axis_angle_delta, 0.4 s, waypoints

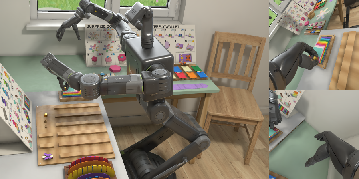R 368 -430 254, 0 0 -100, 100 0 0, 96, tips 15 -12 123, 21 106 124, 4 106 125, -13 107 122, -28 104 102. L 437 -173 72, 0 0 -100, 73 69 0, 7, tips 16 -35 123, 24 -56 125, 6 -58 124, -10 -41 57, -21 -40 52. Base. Camera 711 1493 1060, -33 -80 -50, -94 33 10

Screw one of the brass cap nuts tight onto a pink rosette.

right position: 0.0 0.0 0.0; rotation: -0.21 -0.96 0.16 0.1
left position: 0.0 0.0 0.1; rotation: 0.01 -0.01 -1.00 27.2; gripper: 0.0; thumb: -0.1 -0.5 -0.1; index: -0.1 0.3 -0.1; middle: 0.0 0.2 0.0; ring: -0.1 -0.2 -0.1; little: 0.0 0.0 0.0
base: 0.0 0.0 0.0
